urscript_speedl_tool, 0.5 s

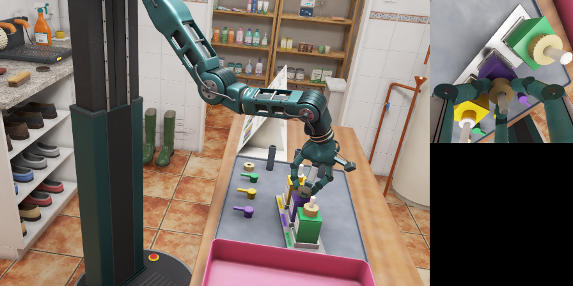R 289 564 917, -17 99 -4, -96 -17 -20, 34, tips 0 -26 152, 21 12 152, -22 13 152. Base. Camera 692, 3 44 90, 100 -7 0

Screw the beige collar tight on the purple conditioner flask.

speedl(in_tool([0.001, -0.001, 0.000, 0.00, -0.15, 0.91]), a=5)
rq_move(222)
set_thumb([0.000, 0.000, 0.000])
set_index([0.000, 0.000, 0.000])
set_middle([0.000, 0.000, 0.000])
set_base([0.000, 0.000, 0.000])
